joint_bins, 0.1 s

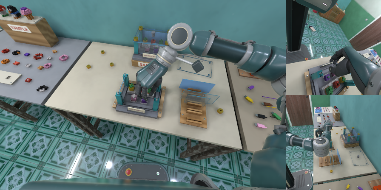R joints 88 43 -87 111 126 -72 -64, 379 -11 147, -7 6 -100, -59 81 9, 13, tips 15 33 125, 23 60 126, 6 61 125, -10 41 66, -21 39 59. Torso joints 611. Base. Head 2 57. Camera 124 0 540, 55 2 -84, 4 -100 0

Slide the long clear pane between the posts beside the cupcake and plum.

128 136 128 133 125 134 137 35 128 128 128 128 128 128 128 128 128 128 128 128 128 128 128 128 128 128 128 128 128
